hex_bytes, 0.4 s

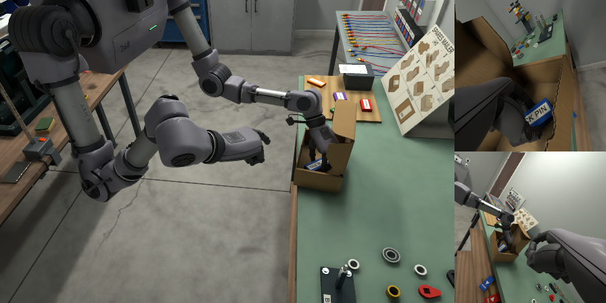R 25 523 543, 29 94 18, 79 -34 51, 0, tips 33 78 94, 26 110 121, 5 40 64, -11 38 59, -27 37 54. L 272 799 801, 0 100 0, -45 0 89, 34, tips 15 -21 124, 22 -69 126, 5 -69 125, -12 -43 55, -28 -40 51. Base. Camera 1660, -4 67 74, 100 5 0

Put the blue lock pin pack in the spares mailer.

800800800800800800FFF8008008008008008008008008008008008008008008007FF7FD814800800800A697F68BC8268057AC80D8007AC816800800800800800800800800800
